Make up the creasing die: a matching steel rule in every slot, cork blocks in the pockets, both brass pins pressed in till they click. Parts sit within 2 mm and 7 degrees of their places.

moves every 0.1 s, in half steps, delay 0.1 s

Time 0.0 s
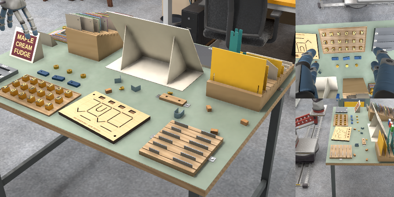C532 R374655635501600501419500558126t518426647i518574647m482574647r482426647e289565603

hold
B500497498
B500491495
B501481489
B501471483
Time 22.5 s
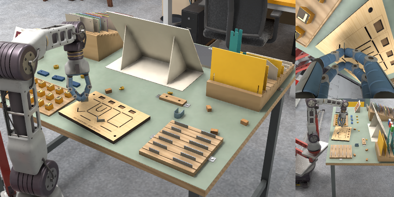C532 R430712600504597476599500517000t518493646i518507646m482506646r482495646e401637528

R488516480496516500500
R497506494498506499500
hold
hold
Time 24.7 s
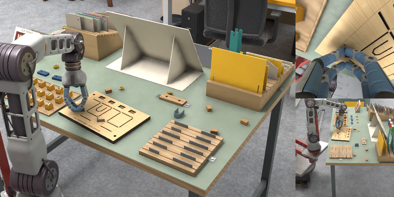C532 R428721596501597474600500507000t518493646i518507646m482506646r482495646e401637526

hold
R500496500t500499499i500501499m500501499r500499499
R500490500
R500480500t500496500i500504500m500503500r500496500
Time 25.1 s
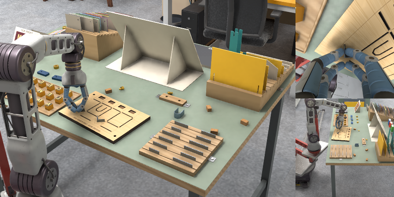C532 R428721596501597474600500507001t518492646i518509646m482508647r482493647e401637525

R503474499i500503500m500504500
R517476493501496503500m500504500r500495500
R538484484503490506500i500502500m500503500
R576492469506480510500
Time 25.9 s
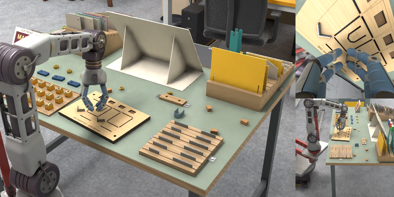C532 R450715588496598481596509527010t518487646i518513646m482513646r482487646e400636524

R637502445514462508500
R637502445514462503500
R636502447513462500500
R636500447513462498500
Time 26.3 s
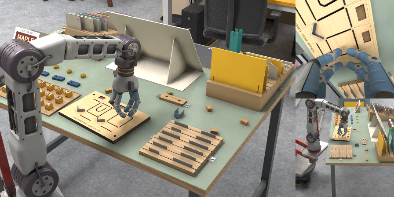C532 R479715577494599490585511552010t518487646i518513646m482513646r482487646e408637529

R636500447511462497500
R633502447510464494500
R623504451508466493500
R593506464506474494500
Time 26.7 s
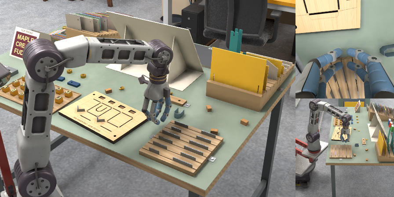C532 R508715566496600498567504574010t518487646i518513646m482513646r482487646e424640532

R559510480503482495500
R527508492
hold
R500500500
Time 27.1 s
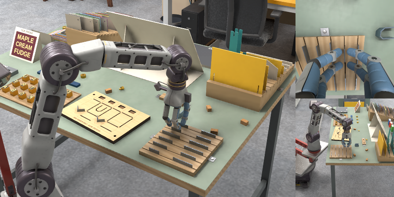C532 R522716560500600500556500583010t518487646i518513646m482513646r482487646e433642533

hold
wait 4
R499500502
hold
hold
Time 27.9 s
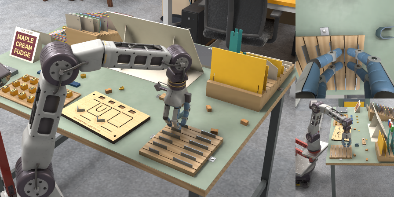C532 R522716560500600500556500583010t518487646i518513646m482513646r482487646e433642533

hold
R501508498
R501516498
R501522498
R500520500
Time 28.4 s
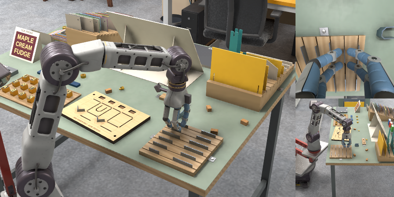C532 R522718560500600500556500583010t518487646i518513646m482513646r482487646e433642533

R500516500
R500510500t500501500i500499500m500499500r500501500
R500506500t500504500i500496500m500496500r500504500
hold
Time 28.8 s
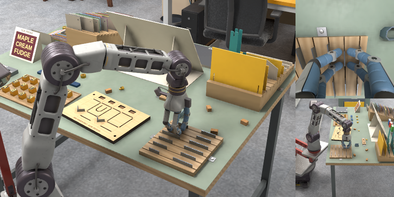C532 R522722560500600500556500583010t518487646i518513646m482513646r482487646e433642533

Rt500504500i500496500m500495500r500504500
Rt500504500i500496500m500495500r500504500
Rt500504500i500496500m500495500r500504500
Rt500504500i500496500m500499500r500502500
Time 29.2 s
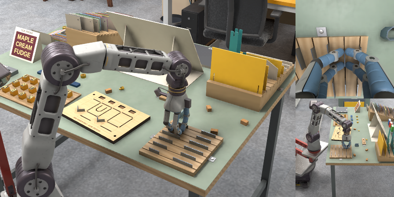C532 R522722560500600500556500583001t518492646i518509646m482508647r482491646e433642533

Rt500502499i500497498m500496498r500504498
Rt500505497i500492496m500491496r500509496
Rt500508495i500487493m500486493r500513493
R500498500
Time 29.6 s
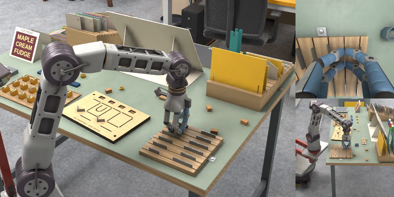C532 R522722560500600500556500583000t518493646i518508646m482507647r482493646e433642533

R500490500
R500480500t500507497
R500470500i500489495
R500468500
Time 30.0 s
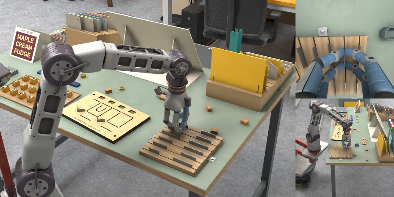C532 R522720560500600500556500583000t518493646i518507646m482506646r482493646e433642533

R500478500
hold
hold
hold
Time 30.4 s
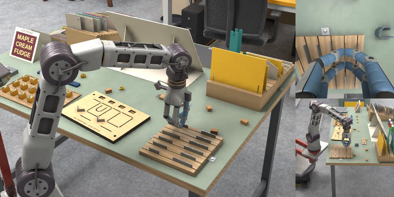C532 R522715560500600500556500583000t518493646i518507646m482506646r482493646e432642533

R485494510
R466488525500502500500
R434490546500504500500
R406498563500506500500
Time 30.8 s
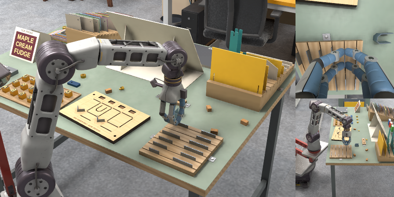C532 R517714564500600500557500582000t518493646i518507646m482506646r482493646e430641533

R389498574500506500500
R387498577502506501500
R386500579502506501500
R384500578502508501500
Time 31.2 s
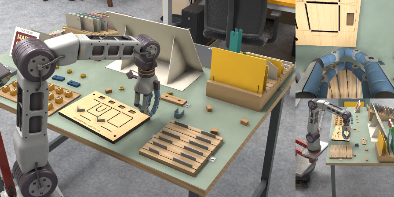C532 R494714579500600500561499579000t518493646i518507646m482506646r482493646e415638532

R387498577502508501500
R395500571504506502500
R423514554
R452524533501502503500
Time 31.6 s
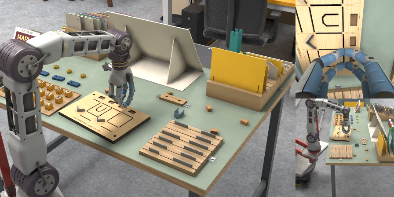C532 R470714595500600501564499576000t518493646i518507646m482506646r482493646e405637528

R477518517
hold
hold
hold
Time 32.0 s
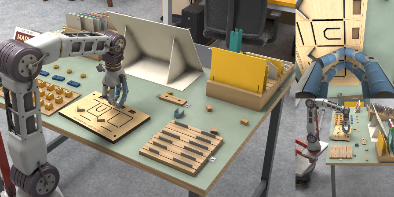C532 R466717598499600501565499576000t518493646i518507646m482506646r482493646e405637528

hold
R502502501
R502506501
R500510500
R500510500
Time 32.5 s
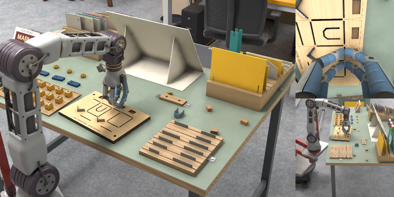C532 R466718598499600501565499576000t518493646i518507646m482506646r482493646e405637528

R500510500501502498500
R500512500
R500512500500500500500
R500512500
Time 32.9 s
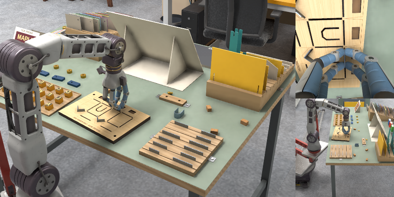C532 R466720598500600502566499575000t518493646i518507646m482506646r482493646e405637528

R500512500
R500508500
hold
hold
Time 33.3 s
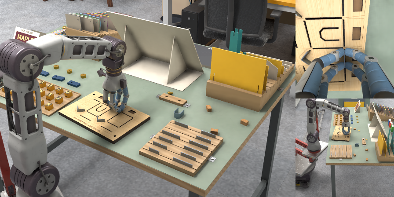C532 R466722598500600502565499576000t518493646i518507646m482506646r482493646e405637529

R500502500t500505498i500493497m500492496r500508497
Rt500501499i500498499m500498499r500502499
Rt500499500i500501500m500501500r500499500
hold
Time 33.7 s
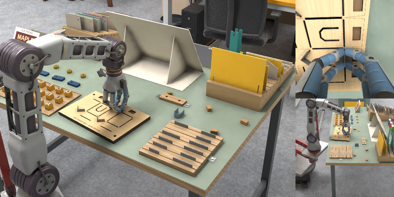C532 R466723598500600502565499576000t518493646i518507646m482507646r482492646e405637529

R500496500t500499500i500501500m500501500r500499500
R500490500t500499500i500501500m500501500
R500480500t500497500i500503500m500503500r500497500
R502474496
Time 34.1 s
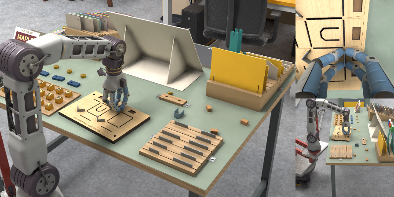C532 R466721598500600502565499576002t518491646i518509646m482509646r482491646e405637529

R509474484m500503500
R518480467500498500500t500498500i500502500m500503500r500498500
R533490436500496500500
R548498408500496500500
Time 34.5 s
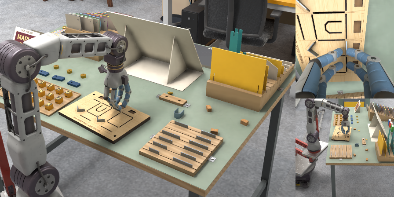C532 R469716593500600502565499576008t518488646i518512646m482512646r482488646e404637527

R557500392498494499500
R558500386498494499500r500499500
R559500384498494499500
R560500382498494499500
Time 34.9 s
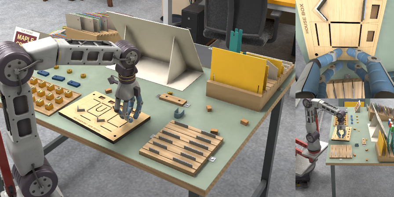C532 R481716570500600502562498579009t518487646i518512646m482513646r482487646e401636523

R560500385497494501500
R560502385497494501500
R559502387496494498500
R553500394496494498500
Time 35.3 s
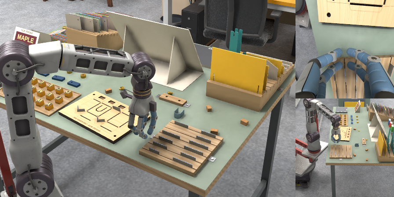C532 R494716545499600502558499581009t518487646i518512646m482513646r482487646e403637524

R540502422
R527502451
R512500477
R504500493
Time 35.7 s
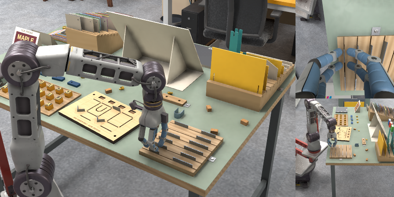C532 R502716530500600501556500583009t518487646i518512646m482513646r482487646e409637524

hold
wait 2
R499508502
R501516503
R501520503
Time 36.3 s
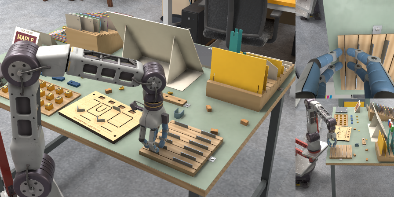C532 R502717530500600500556500583009t518487646i518512646m482513646r482487646e409637524

R499520502
R500516500
R500510500m500499500r500501500
R500506500t500504500i500496500m500495500r500504500
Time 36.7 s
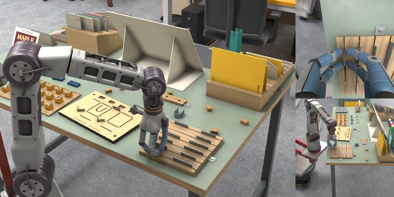C532 R502721530500600500556500583009t518487646i518512646m482513646r482487646e410637524

hold
R500500500m500495500r500504500
Rt500504500i500496500m500495500r500505500
Ri500496500m500495500
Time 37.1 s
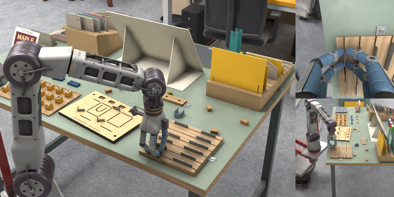C532 R502722530500600500556500583002t518491646i518509646m482509647r482490646e411637524

Rt500504500m500499500r500502500
Rt500501499i500497499m500496498r500504498
Rt500505497i500493496m500491495r500509495
Rt500508496i500488494m500486493r500513494
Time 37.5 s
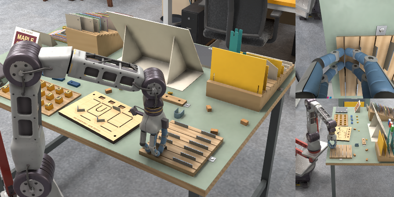C532 R502722530500600500556500583000t518493647i518508647m482507647r482492647e410637524

R500498500i500488494r500513494
R500490500
R500480500
R500472500
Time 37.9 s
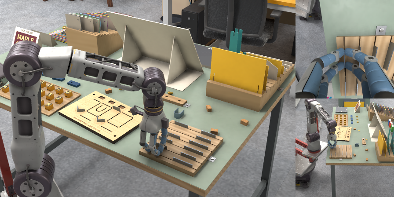C532 R502721530500600500556500583000t518493646i518507646m482506646r482493646e410637524

R500468500
R500478500
hold
hold
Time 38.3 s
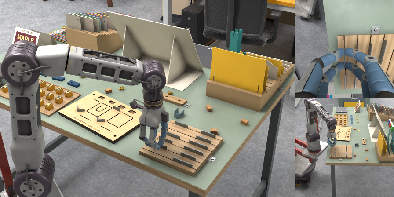C532 R502715530500600500556500583000t518493646i518507646m482506646r482493646e409637524

hold
R491494516
R477490538
R455492571500502500500
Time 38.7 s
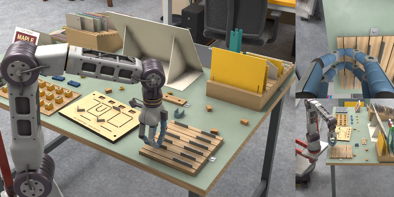C532 R501714533500600500556500583000t518493646i518507646m482506646r482493646e409637524

R434498601
R422498617501504498500
R421498621
R421500623502504501500
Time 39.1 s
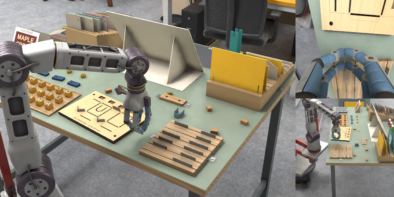C532 R486714554501600500558500581000t518493646i518507646m482506646r482493646e399636523

R420500625502506501500
R419500624
R419500624504504500500
R420500625504504502500
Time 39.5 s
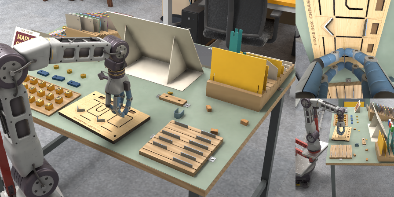C532 R469714580501600500560499580000t518493646i518507646m482506646r482493646e397637520

R420498625504504502500
R422500622504504502500
R429502614504504502500
R446512587
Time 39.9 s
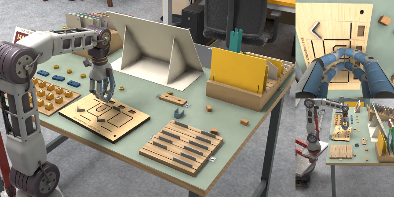C532 R452714606501600501563499578000t518493646i518507646m482506646r482493646e401637525

R466520554502502501500
R486516526
R495508509
hold
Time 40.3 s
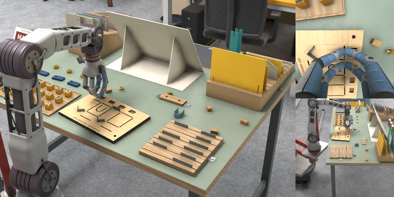C532 R445717616501600501564498577000t518493646i518507646m482506646r482493646e404637532

R500500500502500501500
hold
hold
R500502500
R500506500500502500500
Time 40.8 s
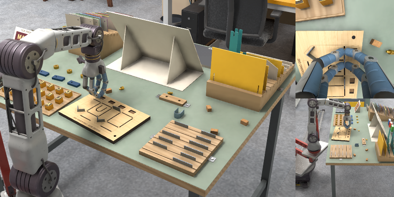C532 R445717616500600502564498577000t518493646i518507646m482506646r482493646e404637532

R500510500
R500512500
R500512500
R500512500
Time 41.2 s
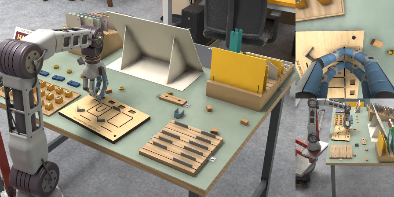C532 R445719616500600502565498576000t518493646i518507646m482506646r482493646e404637532

R500512500
R500510500
R500510500
R500508500
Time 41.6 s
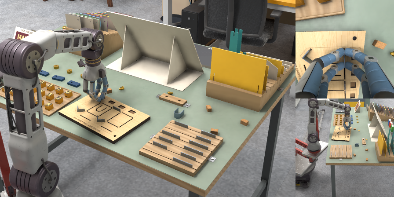C532 R445721616500600502565498576000t518493646i518507646m482506646r482493646e405637532

hold
hold
R500502500i500490495m500489495r500510495
Rt500503498i500495498m500495498r500505498
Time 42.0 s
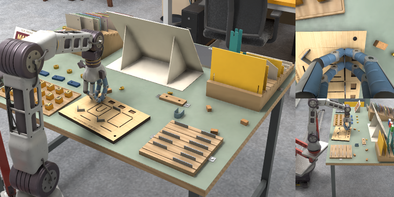C532 R445722616500600502565498576000t518493646i518507646m482506646r482493646e405637533

Rt500499500i500501500m500501500r500500501
Rr500499500
R500496500t500499500i500501500m500501500
R500490500t500499500i500501500r500499499
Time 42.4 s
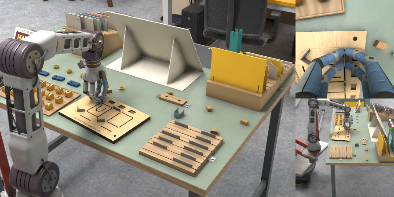C532 R445722616500600502565498576000t518492646i518508646m482508647r482492647e405637533

R500480500t500498500i500502500m500502500r500498500
R503474499t500497500i500503500m500503500r500496500
R514476492r500497500
R534482480t500498500i500502500m500503500
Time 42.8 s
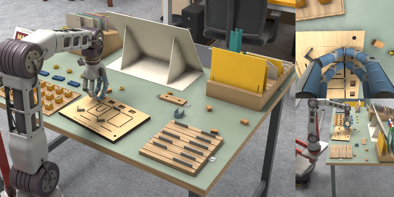C532 R445719616500600502565498576004t518490646i518510646m482509647r482490646e404637532

R567490461500498500500i500502500
R595498442500496500500t500499500m500502500r500499500
R610500432498496499500
R615500431498496499500
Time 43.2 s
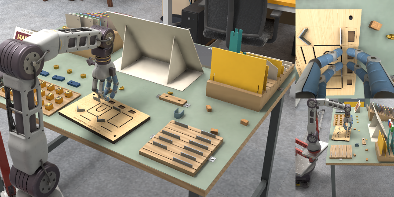C532 R459716608500600503563498577009t518488646i518512646m482512647r482488646e405637531

R618502430498496499500
R619502428498496499500
R616500429498494499500
R616500429
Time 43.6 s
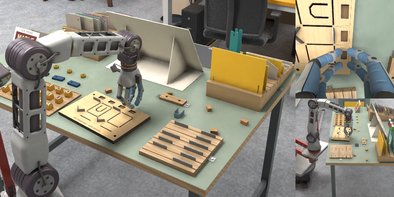C532 R484716594500600502561499579009t518488646i518513646m482513647r482487646e412638533

R618502430496496498500
R618502430496496498500
R613502430498496499500
R606500435498496499500
